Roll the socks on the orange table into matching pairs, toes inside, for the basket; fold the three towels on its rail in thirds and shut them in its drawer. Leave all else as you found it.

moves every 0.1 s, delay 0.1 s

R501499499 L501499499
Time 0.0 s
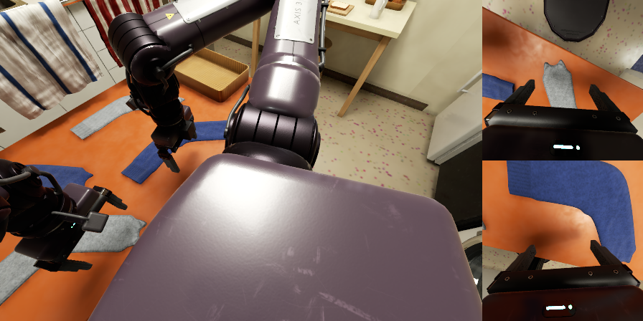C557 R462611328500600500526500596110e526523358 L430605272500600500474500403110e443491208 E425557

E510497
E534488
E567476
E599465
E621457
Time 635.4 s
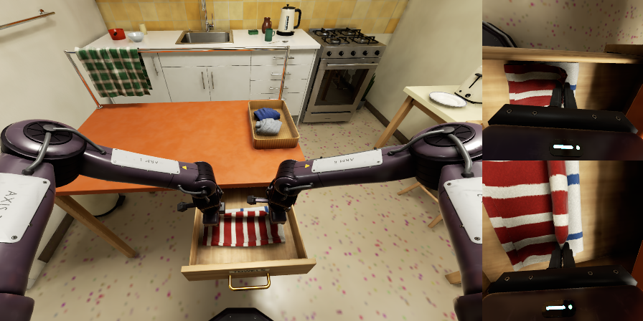C546 R531668340499598520496480598003e586553304 L476668338499598521497479598004e421553306 E500546

R500498500501500500510 L500499500501500500510
R500498500502500500500 L499498500
R500498500 L499498500501499500500
R500498500502500500515 L499498500502499500516
R500497501502500500500 L499498500502500500500
R500497501502500500506 L499498501502500500513
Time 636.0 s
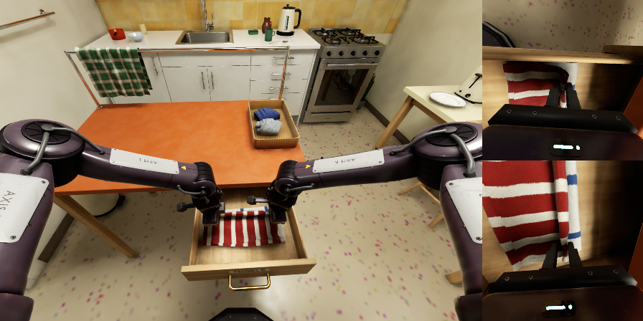C546 R531667340499597523496477597020e586553304 L476667338499597523496477597019e420553306 E500546

R500498502502500500500 L499498502502500500500
R500498504502500500506 L500498503502500500506
R500498505502500500500e501504500 L500498505502500500500
R499498506503500500506 L500498506503500500506
R500498505 L500498505503500500500
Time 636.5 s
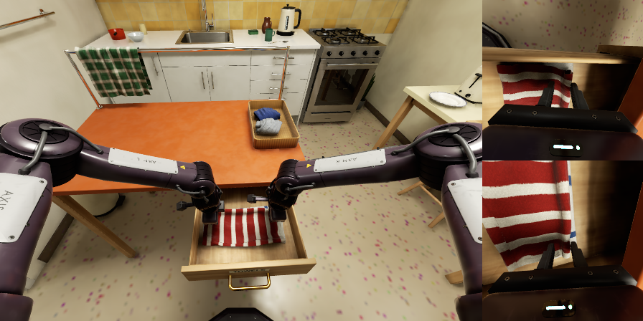C546 R531666343499596527496473596038e587553304 L475666341499596527496473596038e420552306 E500546

R499496504502500500500 L500497504502500500500
R499493502 L499493502e496502499
R500490500 L500489500e493503498
R500485500 L499486499
R500482499 L500483499
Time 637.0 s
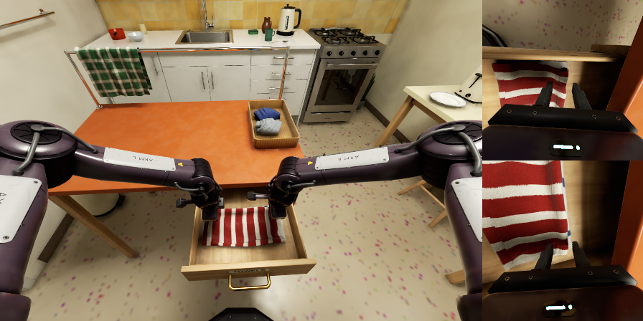C546 R531663344499596529496471596038e588552304 L475663342499596529496471596038e418553305 E500546

R500480497 L500479498
R500479495499500500500 L500478496498500500500
R500476494498500500500 L500476494
R500475493497500500500 L500475493498500500500
R500473493497500500500 L500474492497500500500
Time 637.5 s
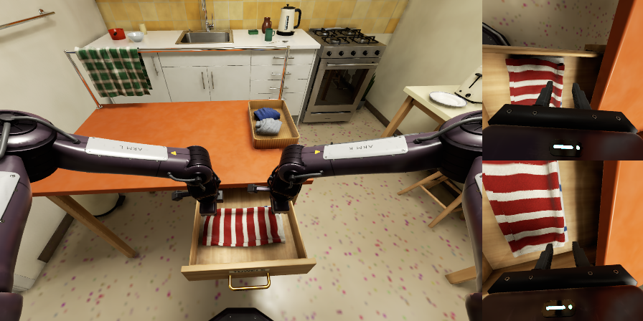C546 R530651343499596527496473596038e590546302 L475651341499596527496473596038e415547304 E500546

R501473493498501499500e502485497 L500473493
R500474494e501484497 L500473495499500500500
R499474496e503486496 L500474496
R500474497e502487496 L500474497
R501473497499500500497 L500473497500500500497
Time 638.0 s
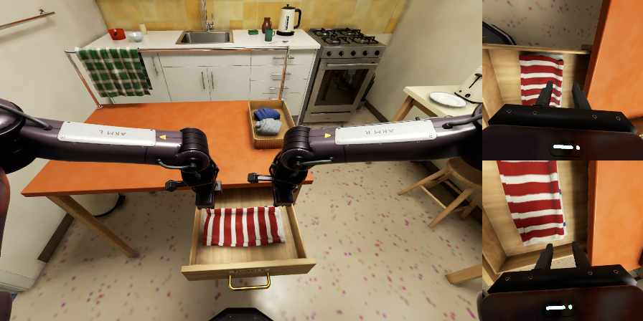C546 R531637340500597525497475597038e593538300 L476637338500597524496476597038e412540302 E500546

R500473498 L500473497e500485496
R499475497 L500475498
R500484498 L500485499
L500495499
hold
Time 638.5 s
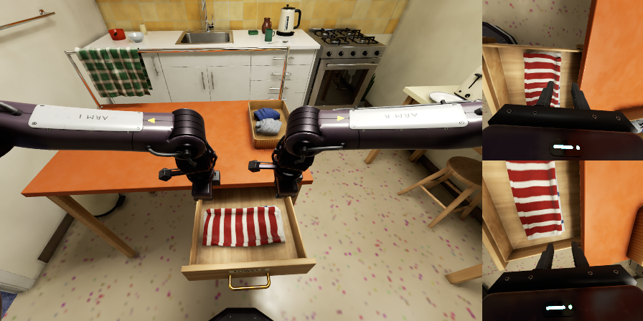C546 R531626340500597524497476597035e595532297 L475626338500597524496476597035e410533299 E500546

hold
hold
hold
R501495503503493501500 L495495503502507500500
R503491507505487502500 L489491507504514499500
R504489508505485502500 L487490508505516498500
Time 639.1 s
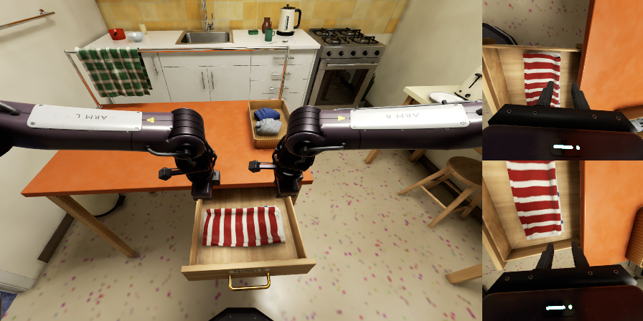C546 R531625340498597526493474596035e596532296 L475625339501597525500475597035e409533298 E500546

R503489508504485502500 L487490508505516497500
R502490507504485503500 L488490508504516497500
R503491507505484503500e514499488 L488490509504516498500
R504491508505484502500 L489490509505516498500
R503490508505485502500 L489490508505516498500
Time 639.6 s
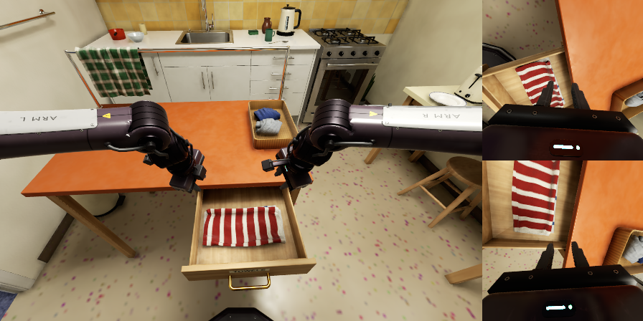C546 R533620345485594531467465588035e605532289 L468620344514594531528466590035e396533289 E500546

R502491507504485503500 L489491507505516498500
R502491506504485503500 L490491507505516498500
R502491507505485502500 L490492507505516498500e488502486
R502491507505485502500 L490492507504516498500e489502487
R501492507505485503500 L490492507504516498500e492503490
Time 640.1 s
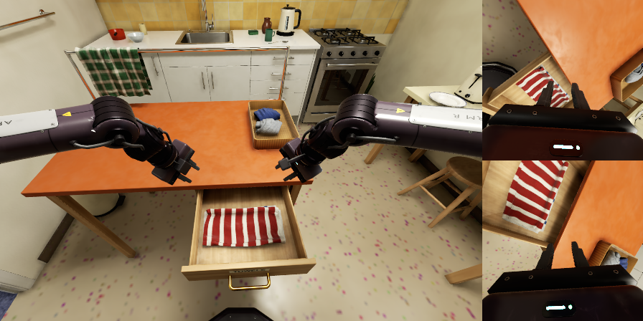C546 R534615350472590533445457571035e611533283 L462615349527590534552457574035e387535280 E500546

R501492507505485503500 L491492507505516498500e493502491
R501493506504485502500 L491492507505516498500
R501493506504485502500 L491493506505517498500
R500494505505485502500 L492494506505516497500
R500494505505485503500 L492494506504516497500
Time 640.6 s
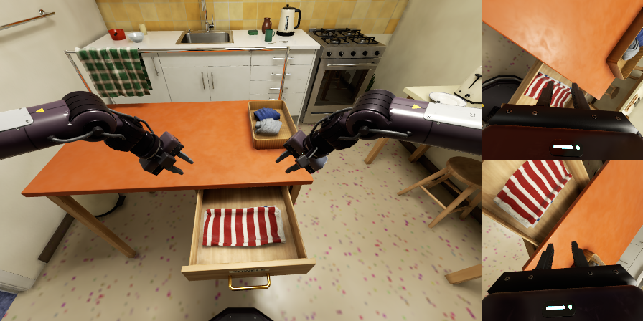C546 R534612354458586530429449549035e614534280 L457612353541586530570449550035e382537274 E500546

R499494505504485503500 L492494506504516498500
R500494506505486502500 L493494506505515499500
R500495507509489500500 L493495507509512500500
R500495508513492498500 L492495508514509502500
R500494508516493497500e502497496 L491495508516507503500
